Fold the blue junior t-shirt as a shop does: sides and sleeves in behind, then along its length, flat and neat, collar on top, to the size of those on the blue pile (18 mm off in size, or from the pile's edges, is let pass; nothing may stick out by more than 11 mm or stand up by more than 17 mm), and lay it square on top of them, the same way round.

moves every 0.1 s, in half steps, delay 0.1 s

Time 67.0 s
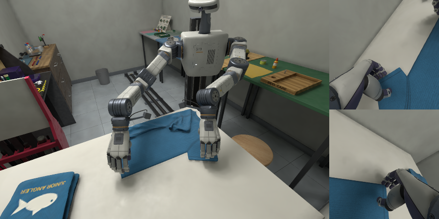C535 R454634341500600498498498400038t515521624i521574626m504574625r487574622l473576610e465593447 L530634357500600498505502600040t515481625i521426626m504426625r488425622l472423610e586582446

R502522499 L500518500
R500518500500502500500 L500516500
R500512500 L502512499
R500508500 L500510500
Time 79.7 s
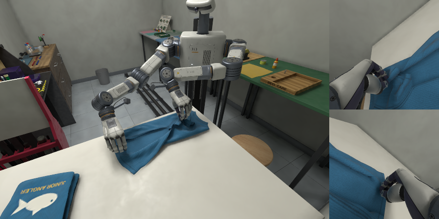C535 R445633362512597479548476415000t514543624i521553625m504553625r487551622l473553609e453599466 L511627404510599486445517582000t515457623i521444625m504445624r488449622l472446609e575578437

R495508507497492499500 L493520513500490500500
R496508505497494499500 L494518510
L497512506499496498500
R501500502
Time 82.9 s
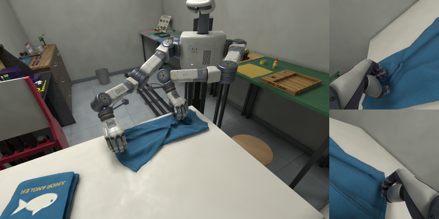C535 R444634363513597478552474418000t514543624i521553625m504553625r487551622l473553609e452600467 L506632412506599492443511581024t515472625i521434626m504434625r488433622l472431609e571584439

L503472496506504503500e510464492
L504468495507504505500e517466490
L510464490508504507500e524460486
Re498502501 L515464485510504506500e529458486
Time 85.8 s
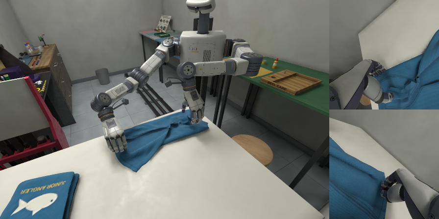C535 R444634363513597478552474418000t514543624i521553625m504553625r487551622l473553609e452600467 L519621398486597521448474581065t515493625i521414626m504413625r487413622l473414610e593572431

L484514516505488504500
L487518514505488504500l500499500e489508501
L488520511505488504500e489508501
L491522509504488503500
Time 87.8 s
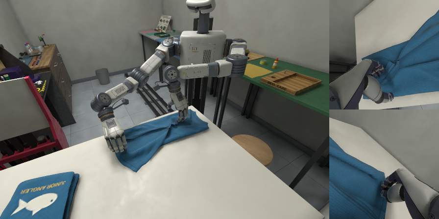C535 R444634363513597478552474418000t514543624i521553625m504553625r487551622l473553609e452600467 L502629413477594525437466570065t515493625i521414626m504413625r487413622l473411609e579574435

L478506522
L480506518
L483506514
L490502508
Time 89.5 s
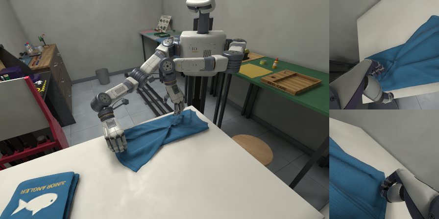C535 R444634363513597478552474418000t514543624i521553625m504553625r487551622l473553609e452600467 L498619413477594525437466570065t515493625i521414626m504413625r487413622l473411609e574570437

L518484458
L518490458
L518496458
L517500461e506490499
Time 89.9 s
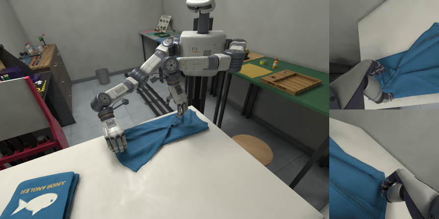C535 R444634363513597478552474418000t514543624i521553625m504553625r487551622l473553609e452600467 L501617406477594525437466570065t515493625i521414626m504413625r487413622l473411609e575568437

L515504464e502492499
L512506468e504500500
L510508474e502504499
L509510479e502506499
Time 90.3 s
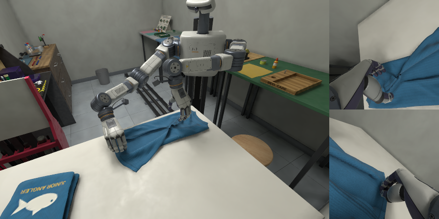C535 R444634363513597478552474418000t514543624i521553625m504553625r487551622l473553609e452600467 L504617399477594525437466570065t515493625i521414626m504413625r487413622l473411609e576567437

L507506487
hold
L500500500
R500500500
hold
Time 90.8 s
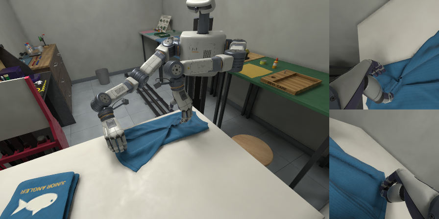C535 R444634363513597478552474418000t514543624i521553625m504553625r487551622l473553609e452600467 L505618397477594525437466570065t515493625i521414626m504413625r487413622l473411609e576568437

R499498498502504499500t501499500i500501500m500502500r500503500l499502500 L498500501t500489500i500511500m500512500r500511500l500511500
R500492500503508501500t501488501i500511501m500511501r500513501l499509501 L497500502499504498500t500496500i500502500m500501500r500506500l500506500
R500486500505516502500t501476501i500517500m500517500r500524501l499521501 L493500504496506497500t500497500i500503500m500503500r500503500l500502499
R500482500508522502500t500473501i500520500m500519500r500525500l500524500 L491500505494510497500t500497500i500505500m500505500r500504500l500503499
R496480497510526501500t500481500i500517500m500516500l500516500 L488500507494512497500i500505500m500505500
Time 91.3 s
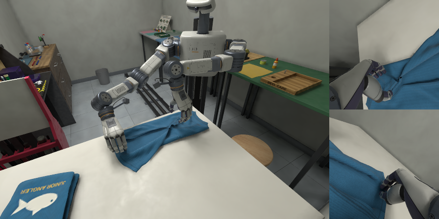C535 R444633363512597479548476415014t515533625i521562626m504562626r487563623l472562610e451601468 L505618397479594525438467571055t515488625i521418626m504417625r487420622l473417609e576568437

R494478497511530503500i500511500m500511500l501510499 L487500505493512495500i500505500m500505500l500505500
R491476496511532503500l501505499 L485500506493512495500t500496500i500502500m500503500
R486476496511534503500m500502500 L485500506492514493500t500496499i500503499m500502499
R484478495511534503500 L486498508492516493500t500498500i500501500m500501500
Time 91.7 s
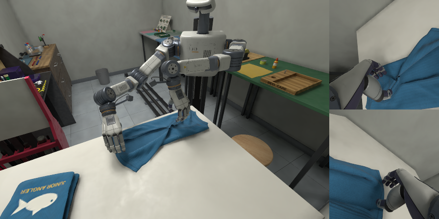C535 R443629363507598484531483407049t515515625i521579626m504579625r487579622l472580610e450601469 L502618398483596522443472577045t515484625i521424626m504423625r488424622l473422609e574567438

R481482495511534503500 L486498508493514495500t500499500
R480488493511532503500 L488500507493514495500
R480492493511528503500 L488502507493512495500
R481496495511524503500 L490500506494512497500
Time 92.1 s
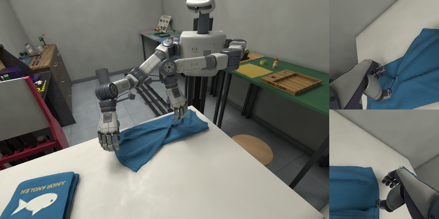C535 R439626362503599490510490401050t515514624i521579626m504579625r487580622l473582609e450599468 L500618399488598518449478583042t515482624i521425626m504424625r488424622l473422609e572567439

R483496498508522502500 L491500505496510497500
R489498497505516502500 L494500501496506497500
R495498498
L498500501
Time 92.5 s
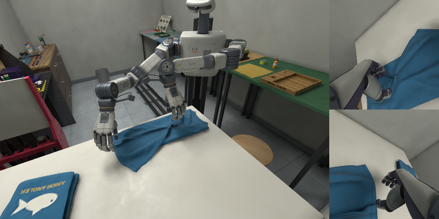C535 R436625362500600496496496400050t515514624i521579626m504579625r487580622l473582609e451596466 L499618400492598516455482587042t515482624i521425626m504424625r488424622l473422609e571566439

hold
hold
B500500501
B500500511
B500500528
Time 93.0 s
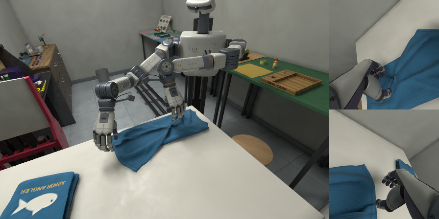C535 R436625362500600496495496400050t515514624i521579626m504579625r487580622l473582609e452595466 L498618400492599515455483587042t515482624i521425626m504424625r488424622l473422609e571566439

B500500543
B500500548
B500500539
R498500501 B500500520
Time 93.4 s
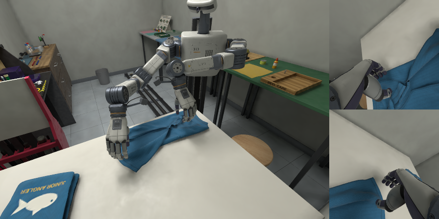C535 R455625350501600496506496400050t515514624i521579626m504579625r487580622l473582609e460595455 L513618395491599514446483582042t515482624i521425626m504424625r488424622l473422609e581566441

hold
hold
hold
hold
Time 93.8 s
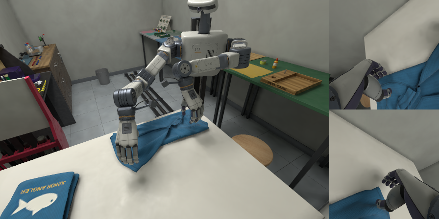C535 R462625347501600496509496401050t515514624i521580626m504579625r487580622l473582609e463595452 L518618393490599514443483580042t515482624i521425626m504424625r488424622l473422609e585566442

hold
hold
hold
Rt503501500i500503500
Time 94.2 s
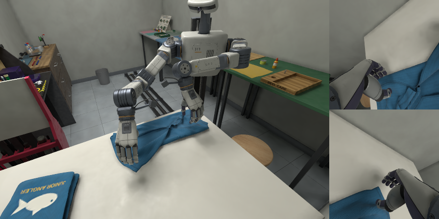C535 R462625347501600496509496401050t515514624i521580626m504579625r487580622l473582609e463595452 L518618393490599514443483580042t515482624i521425626m504424625r488424622l473422609e585566442

Rt527515499i501515499m500510502r500504500
Rt549538487i503539491m500530502r499516501l497508498
Rt551559470i504550481m500553492r498536495l493520493
Rt524568456i504545476m500557480r496553482l491528487
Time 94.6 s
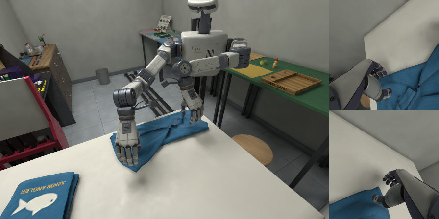C535 R462625347501600496509496401051t541527624i522596625m504590628r487585622l472583609e463595452 L518618393490599514443483580042t515482624i521425626m504424625r488424622l473422609e585566442

Rt495557459i503524483r496549475l491529482
Rt485534475
Rt495511491i500501498m500508492r499507494l498509493
Rt499495504i494483514m500486509r501491507l499505496
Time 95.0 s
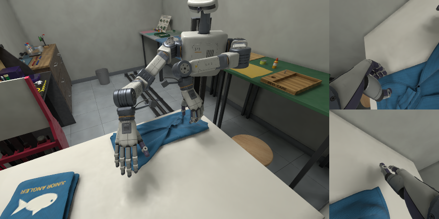C535 R462625347501600496509496401029t563599576i526639602m504646609r482643600l462616592e463595452 L518618393490599514443483580042t515482624i521425626m504424625r488424622l473422609e585566442

Rt495479513i491450526m500440517r502452522l501485510
Rt480467513i491422523m501403492r505412501l508446512
Rt466459503i496430510m502415457r507411464l515422486
Rt466459495i500457499m503454451r506445447l514438461
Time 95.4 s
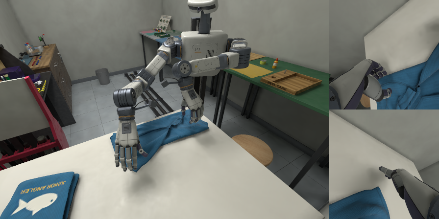C535 R462625347501600496509496401000t557587587i517595627m503589624r484595620l464600601e463595452 L518618393490599514443483580042t515482624i521425626m504424625r488424622l473422609e585566442

Rt469458495i501483497l511472460
Rt472459492i500492498l504496479
Rt473460492i499494498m500500498r500500496l501500493
R504500503t473458490i498496498 L503500501500502500500
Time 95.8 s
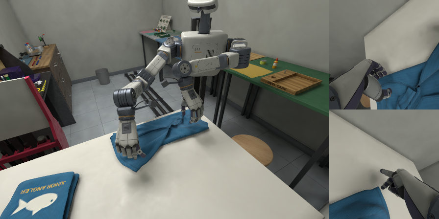C535 R462625347501600496509496401000t552587590i515560627m506543575r490540568l478538562e463595452 L518618393490599514443483580042t515482624i521425626m504424625r488424622l473422609e585566442

R509500509499498503500t484458484i498497499 L513498502499504498500
R517500514500496504500i498498499 L523498503497508499500
R524500519499494507500t496486500i497503501 L531496506497510499500
R529500523499492507500t493486501i496507502 L536496507497514499500
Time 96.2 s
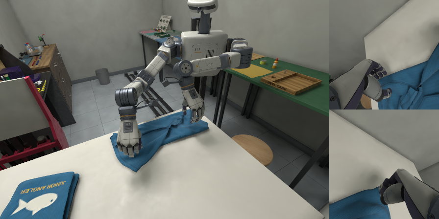C535 R463625348499600495510496401000t531557581i519540622m506544575r490541567l478539560e462597453 L520618394491599513445484582042t515482624i521425626m504424625r488424622l473422609e587566441

R533500527499490507500t494487501i495508502 L542494509497514499500
R534500529499490507500t494486501i495510502 L544494510495516498500
R538500531499490510500t494486502i494513503 L549494509495518498500
R541502532499490510500i494514504 L551496508495520498500
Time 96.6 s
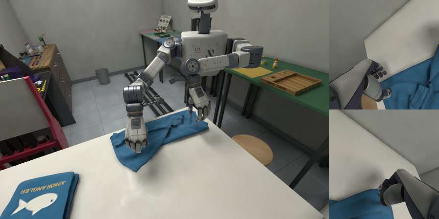C535 R469625353495600495516496401000t531556581i521530616m506544575r490541567l478539560e459602456 L528617395493599512452486587042t515482624i521425626m504424625r488424622l473422609e598565439

R542504534500490512500t496492500i494514504 L553496509495520498500e571488495
R545504535500488512500t498497500i496507502 L556496510495520498500e572486499
R544506537500488512500t498499499i496509504 L556496510495520498500
R544508537499488510500t497499499i497502502 L557498512496520497500
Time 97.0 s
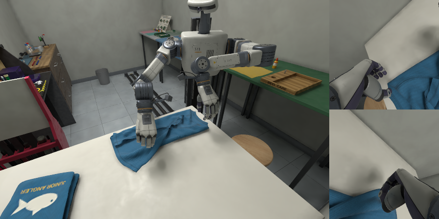C535 R477625359487599493523496403000t526543583i518548621m506544575r490541567l478539560e457606460 L538616397495600508464490593042t515482624i521425626m504424625r488424622l473422609e612563438

R543510536499490510500t498500499 L556498510495520496500
R542512534499488510500t498501499i498498499 L555498508494520497500
R541516532500488512500 L555498508495520498500
R535520531499490510500i498499500 L552500508495518498500
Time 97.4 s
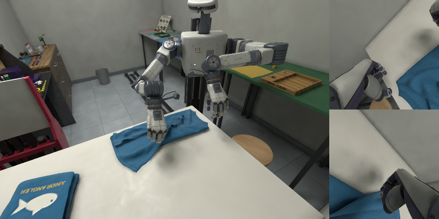C535 R484627365481598491531497405000t523542582i517551624m506544575r490541567l478539560e455610463 L548616398498600505476495597042t515482624i521425626m504424625r488424622l473422609e625562439

R532526528500490509500t499501499i498499500 L550500507496518497500e561496514
R523528524500492509500 L545502507496516497500e554494515
R514530517500492509500 L541500507497514499500
R507530512499492507500i499499500 L535502506497512499500
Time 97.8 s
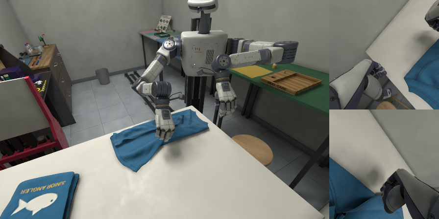C535 R490631371475596489537499407000t522544581i517550624m506544575r490541567l478539560e455613465 L558616400499600502488498599042t515482624i521425626m504424625r488424622l473422609e637562441

R501530506498492505500 L530500504497512499500
R497524502i500497500 L522502502497508499500
R497512499 L513502502
hold
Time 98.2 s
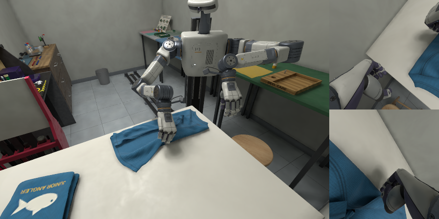C535 R491636372472595487541500409000t522544580i517550624m506544575r490541567l478539560e454616467 L564616401500600500495500600042t515482624i521425626m504424625r488424622l473422609e644562444

R500500500501500502500i500497499
Ri500499500
hold
Ri500501501
